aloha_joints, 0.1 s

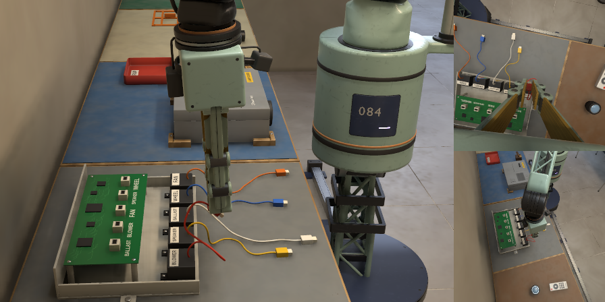R joints 24 50 73 3 60 55, 884 -371 160, -2 6 -100, 99 16 -1, 15. Torso joints 158. Base. Camera 1744 -326 648, -90 -4 -43, -4 100 1
[0.427, 0.877, 1.272, 0.053, 1.039, 0.954, 0.08, 0.158, 0.000, 0.000, 0.000]

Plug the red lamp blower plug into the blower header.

[0.410, 0.827, 1.366, -0.145, 0.912, 1.095, 0.00, 0.158, 0.000, 0.000, 0.000]
